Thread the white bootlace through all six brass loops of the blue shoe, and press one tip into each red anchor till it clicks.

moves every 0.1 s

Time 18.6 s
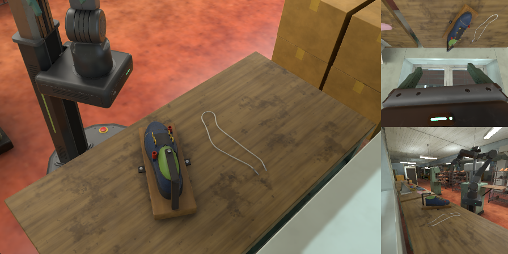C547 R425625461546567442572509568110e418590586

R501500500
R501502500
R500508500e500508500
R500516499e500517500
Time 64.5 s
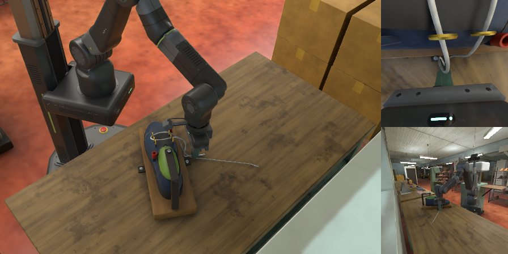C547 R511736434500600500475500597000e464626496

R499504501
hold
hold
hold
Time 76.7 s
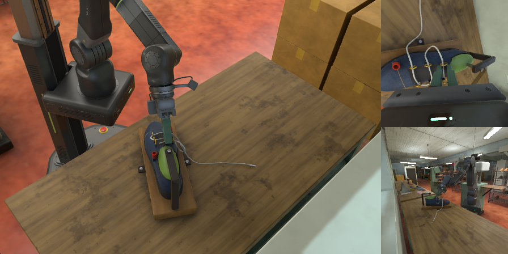C547 R491706422513583446518444419011e438609517

hold
hold
R499500500500500500489
hold
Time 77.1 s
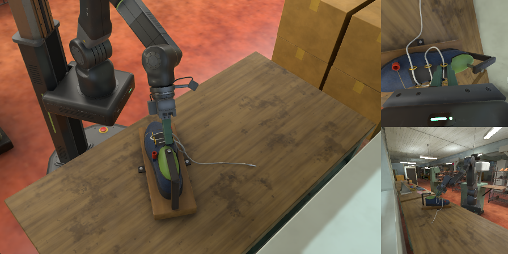C547 R491706422512583446518444419011e438609517

hold
hold
hold
hold
R500496503
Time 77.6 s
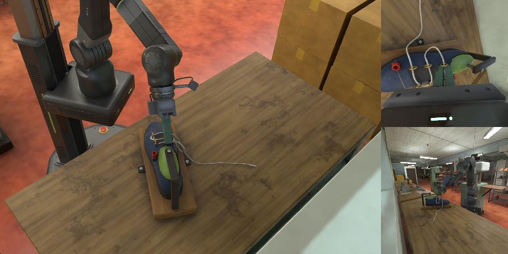C547 R491706422512583446518444419003e438609517

R498494505
R494495503
R489499500
R488501498
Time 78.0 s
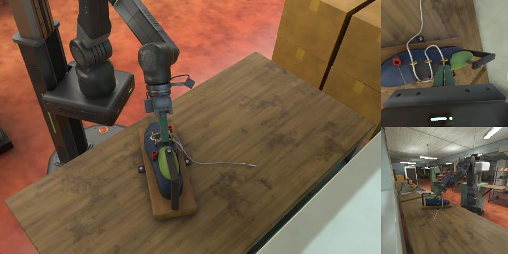C547 R488705423513583446518444419003e436608518

R489501498
R493500499
R497500500500500500520
hold
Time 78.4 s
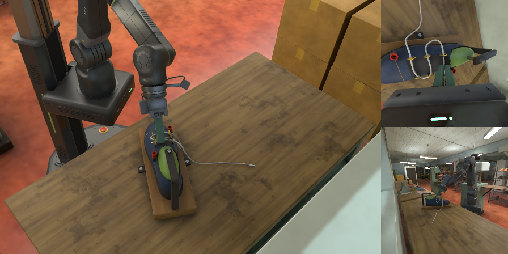C547 R486705422513583446518444419003e435608518

hold
R500499501
R499499501
R492500499
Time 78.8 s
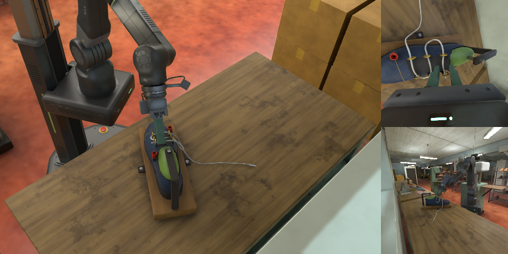C547 R485705422513583446518444419023e435608518

R485501497
R484502496
R486502497
hold
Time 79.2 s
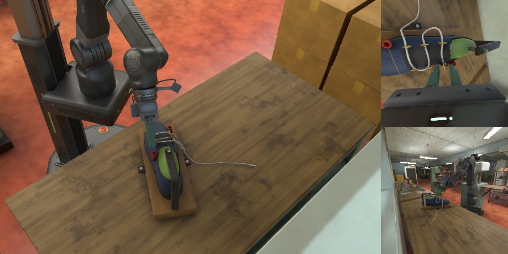C547 R479706420513583446518444419023e433608518

R498499500
hold
R499499501500501500477
hold
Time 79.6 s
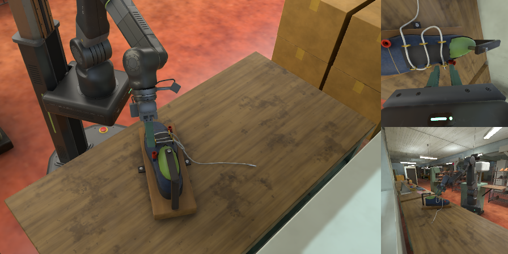C547 R479706420512583446517444419023e433608518

R500500501
hold
hold
hold
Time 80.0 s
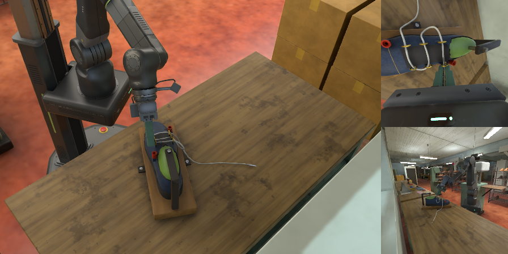C547 R479706420512583446517444419003e433608518

hold
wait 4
R489498499
R477500497501500500500
R466508495505500501500
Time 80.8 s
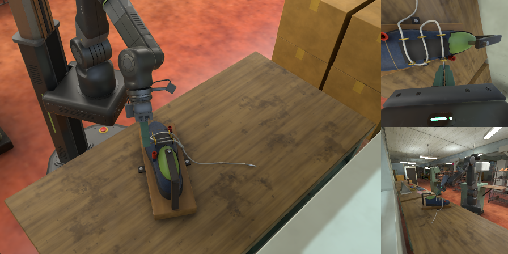C547 R474706419512583446517445418003e431608518

R460517494511500503500
R459525494516500503500
R460529495518500503500
R460531495520500504500
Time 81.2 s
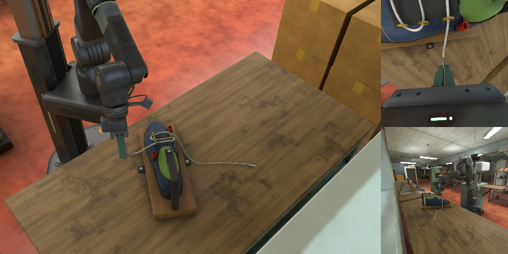C547 R457716415509593465519464409003e431610509

R462531495520500505500
R473531497518500504500
R489529500516500503500
R508522504512500503500
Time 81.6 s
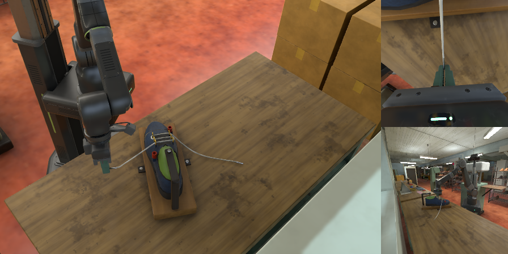C547 R445730413503600492521492403003e433617492

R521515506509500502500
R522512505
R514511503501500500500
R506506502
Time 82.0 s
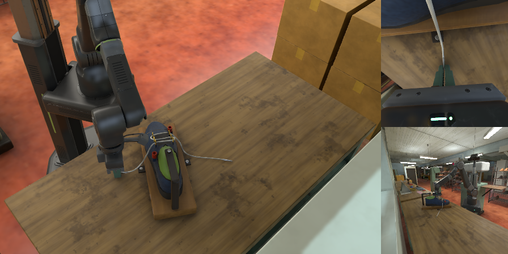C547 R453736415500600501521501402003e438621487

R502501501500500500511
hold
hold
hold
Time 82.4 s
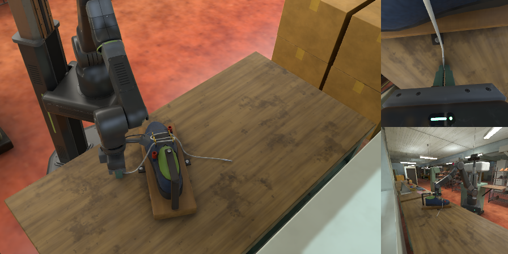C547 R454737415500600501521501402003e439621486

hold
hold
hold
hold
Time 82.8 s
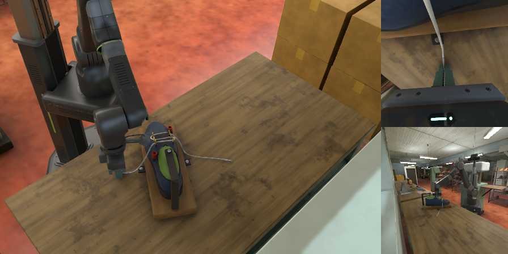C547 R454737415500600501521501402007e439621486

hold
hold
R501499502
R508499503
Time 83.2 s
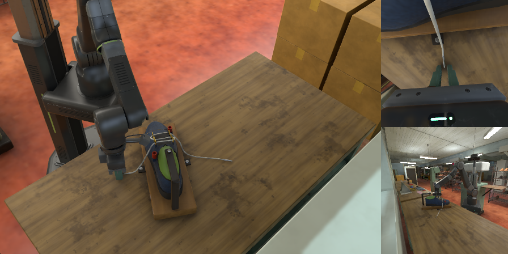C547 R454737415500600501521501402014e439621486

R515499504
R517500504
R515500504
R509499502
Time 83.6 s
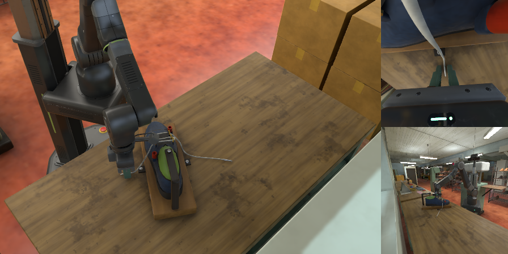C547 R460737417500600501521501402014e442622487

hold
R500499501
hold
hold
R502500501499499500500
